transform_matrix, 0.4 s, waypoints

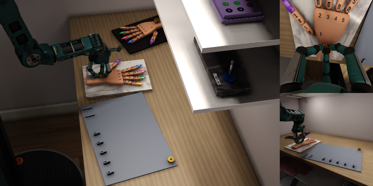R 401 178 63, -1 0 -100, -33 -94 0, 19, tips 0 -18 152, 15 9 152, -16 9 152. Base. Camera 336 -1238 1389, 12 69 -72, 99 -16 0
matrix: 0.944 -0.330 -0.007 0.401 -0.330 -0.944 0.002 0.178 -0.007 0.000 -1.000 0.063; gripper: 0.019; thumb: 0.000 -0.018 0.152; index: 0.015 0.009 0.152; middle: -0.016 0.009 0.152
base: 0.000 0.000 0.000

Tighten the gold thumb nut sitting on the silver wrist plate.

matrix: 0.991 0.133 -0.001 0.401 0.133 -0.991 0.002 0.178 -0.001 -0.002 -1.000 0.064; gripper: 0.023; thumb: 0.000 -0.020 0.152; index: 0.016 0.009 0.152; middle: -0.017 0.009 0.152
base: 0.000 0.000 0.001
